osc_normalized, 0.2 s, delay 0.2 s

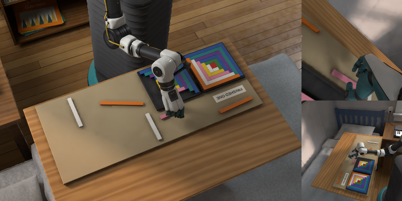R 525 -366 41, -5 2 -100, 92 -38 -5, 19, tips 17 21 107, 17 67 108, 6 43 75, -10 40 66, -22 39 60. Base. Camera 936 -1134 1563, -29 42 -86, 78 63 4

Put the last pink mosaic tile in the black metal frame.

[-0.003, 0.002, -0.006, 0.004, 0.011, 0.001, 0.70, 0.000, 0.004, -0.002, 0.000, 0.000, 0.000, 0.000, 0.000, 0.000, 0.000, 0.000, 0.000, 0.000, 0.000, 0.000, 0.000, 0.000, 0.000]
